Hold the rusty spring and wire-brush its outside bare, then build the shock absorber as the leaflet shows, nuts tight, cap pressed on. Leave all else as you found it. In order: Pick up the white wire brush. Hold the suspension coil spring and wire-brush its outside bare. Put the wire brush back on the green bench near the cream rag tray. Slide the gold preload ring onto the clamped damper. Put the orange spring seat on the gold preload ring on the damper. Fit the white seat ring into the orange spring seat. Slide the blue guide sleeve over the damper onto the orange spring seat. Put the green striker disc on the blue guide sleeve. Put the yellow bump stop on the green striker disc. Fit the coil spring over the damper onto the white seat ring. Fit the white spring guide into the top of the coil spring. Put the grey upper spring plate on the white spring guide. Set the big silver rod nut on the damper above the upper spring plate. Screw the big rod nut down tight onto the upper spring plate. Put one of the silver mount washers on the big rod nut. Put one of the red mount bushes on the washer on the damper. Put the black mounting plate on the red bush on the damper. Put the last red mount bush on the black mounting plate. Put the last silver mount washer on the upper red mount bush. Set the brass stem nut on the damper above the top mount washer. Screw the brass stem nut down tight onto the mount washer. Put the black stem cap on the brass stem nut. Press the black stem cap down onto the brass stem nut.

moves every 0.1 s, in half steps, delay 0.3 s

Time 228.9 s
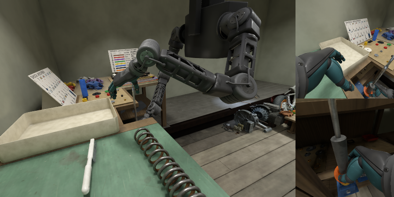C521 R472644443493579439401501513024t516519624i515573626m506545563r490543556e529562543 L471548398498587550600500504084t515503624i521404626m504404626r488403622e577545375

R500510500
hold
hold
Rt501509498i501491498
Rt499500500i499500500
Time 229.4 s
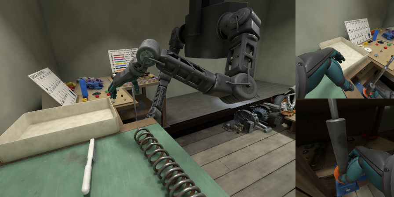C521 R472649443492579439401500513025t516519624i516573626m506545563r490543556e530563539 L470548397498587550600500504084t515503624i521404626m504404626r488403622e577545375

Rt500498500i500502500
R501502501t500496500i500504500
Rt500491500i500510500m500499503r500499502
Rt499491500i500511500m500499506r500499505
Rt498492500i499511500m500500507r500499505
Rt499499500m500500506r500499506
R499492501i499500500m500500506r500499505
R499478507t500503500i500497500r500499504
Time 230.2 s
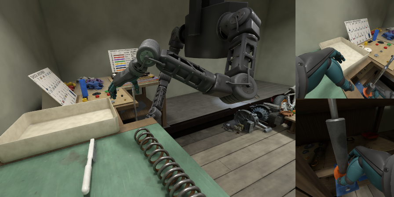C521 R472649443492579439401500513041t516508624i515585626m506544568r490542560e530563539 L471548398498587550600500504084t515503624i521404626m504404626r488403622e577545375

R501460513
R503440517500502500500i500498500r500500501
R504418516500506500500i500499500r500500501e489490558
R504396507500512500500e490488549
R504382501500516500500e494490534
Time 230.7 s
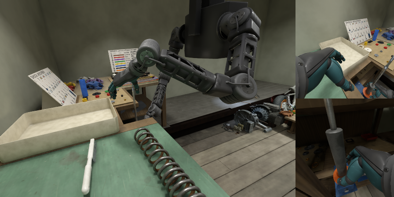C521 R472641445492579439401500514038t515510624i515584626m506544574r490540565e530562547 L470548398498587550600500504084t515503624i521404626m504404626r488403622e577545375

R506376497500518500500e498494521
R506374497500520500500e500498508
R503374497500520500500e497500497
R503374497500520500500e494502486
R503372494499520501500e493504473
